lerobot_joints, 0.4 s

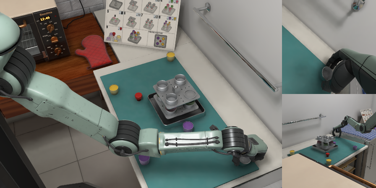R joints 13 40 60 21 -69 -36, 802 -78 836, 0 0 -100, 93 36 0, 54, tips 19 19 148, 31 93 150, 8 93 150, -13 48 79. Torso joints 623. Camera 385 -657 1866, 5 69 -72, 99 -13 -6
{"j1.pos": 12.8, "j2.pos": 39.6, "j3.pos": 59.7, "j4.pos": 21.1, "j5.pos": -68.8, "j6.pos": -36.5, "grip.pos": 47, "thumb_x.pos": 19.4, "thumb_y.pos": 19.2, "thumb_z.pos": 148.4, "index_x.pos": 31.1, "index_y.pos": 92.5, "index_z.pos": 150.1, "middle_x.pos": 7.9, "middle_y.pos": 93.0, "middle_z.pos": 149.7, "ring_x.pos": -13.3, "ring_y.pos": 48.2, "ring_z.pos": 79.2, "t1.pos": 623.2}

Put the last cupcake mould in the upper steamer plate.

{"j1.pos": 12.8, "j2.pos": 39.4, "j3.pos": 58.9, "j4.pos": 21.2, "j5.pos": -67.7, "j6.pos": -36.8, "grip.pos": 39, "thumb_x.pos": 19.4, "thumb_y.pos": 23.2, "thumb_z.pos": 148.4, "index_x.pos": 31.1, "index_y.pos": 85.9, "index_z.pos": 150.1, "middle_x.pos": 7.9, "middle_y.pos": 87.0, "middle_z.pos": 149.7, "ring_x.pos": -13.3, "ring_y.pos": 48.1, "ring_z.pos": 79.3, "t1.pos": 623.2}
